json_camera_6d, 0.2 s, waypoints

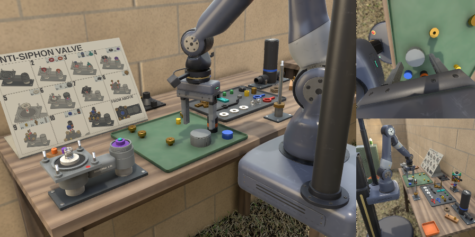R 58 10 966, 4 93 37, -84 -17 52, 71. Base. Camera 443, -4 -93 -37
{"arm": {"position": [0.058, 0.010, 0.966], "rotation": [-0.546, 0.333, -0.769, -0.837, -0.171, 0.520], "gripper": 0.071}, "base": [0.000, 0.000, 0.000]}

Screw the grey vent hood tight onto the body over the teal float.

{"arm": {"position": [0.063, 0.010, 0.971], "rotation": [-0.514, 0.344, -0.786, -0.857, -0.165, 0.488], "gripper": 0.071}, "base": [0.000, 0.000, 0.000]}
